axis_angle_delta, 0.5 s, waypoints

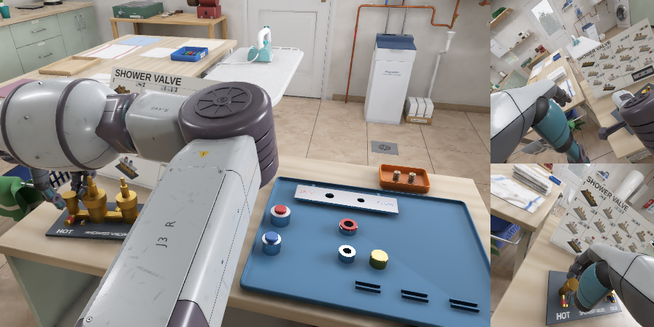R 724 191 71, 0 0 -100, 95 -33 0, 24, tips 20 36 153, 34 81 154, 9 80 154. L 673 348 315, 0 0 -100, -100 0 0, 119, tips 21 14 152, 30 -130 154, 6 -130 154. Camera 165 -341 547, 84 19 -51, 22 -98 -1

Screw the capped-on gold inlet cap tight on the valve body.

right position: 0.1 0.1 0.0; rotation: -0.01 0.00 1.00 18.7; gripper: 2.7; thumb: 0.0 -0.1 0.0; index: 0.0 0.2 0.0; middle: 0.0 0.1 0.0
left position: 0.0 0.0 0.0
